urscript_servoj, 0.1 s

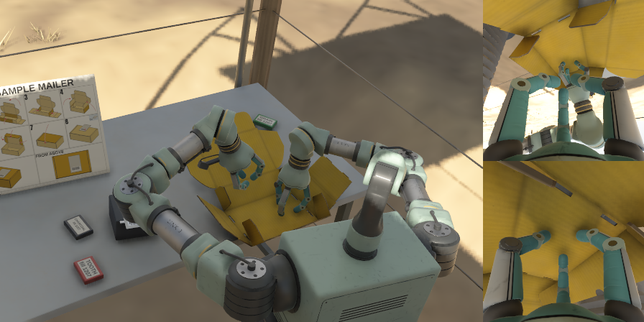R joints 78 29 -84 81 -125 106 6, 539 -138 20, -10 12 -99, -97 -21 8, 47, tips 0 -31 147, 27 16 147, -27 15 147. L joints 83 27 -69 97 -117 98 58, 518 15 176, 5 -46 -89, 95 30 -10, 17, tips 0 21 142, 12 -7 140, -13 -8 140. Torso joints 307. Base. Camera -678 631 1291, 71 -35 -62, -35 -93 12
servoj([1.3616, 0.5076, -1.4584, 1.4214, -2.1778, 1.8416, 0.1127]) # right
rq_move(171) # right
set_thumb([0.000, -0.031, 0.147]) # right
set_index([0.027, 0.016, 0.147]) # right
set_middle([-0.027, 0.015, 0.147]) # right
servoj([1.4510, 0.4681, -1.2065, 1.6882, -2.0424, 1.7127, 1.0077]) # left
rq_move(224) # left
set_thumb([0.000, 0.021, 0.142]) # left
set_index([0.012, -0.007, 0.140]) # left
set_middle([-0.013, -0.008, 0.140]) # left
set_torso([0.307])
set_base([0.000, 0.000, 0.0000])

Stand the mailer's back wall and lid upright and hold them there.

servoj([1.3371, 0.5107, -1.4562, 1.4074, -2.1729, 1.8204, 0.0971]) # right
rq_move(145) # right
set_thumb([0.000, -0.034, 0.148]) # right
set_index([0.048, 0.017, 0.150]) # right
set_middle([-0.028, 0.016, 0.146]) # right
servoj([1.6052, 0.2970, -1.4556, 1.3964, -2.1097, 1.9562, 1.0505]) # left
rq_move(171) # left
set_thumb([0.000, 0.032, 0.147]) # left
set_index([0.027, -0.016, 0.147]) # left
set_middle([-0.028, -0.016, 0.147]) # left
set_base([0.000, 0.000, 0.0001])
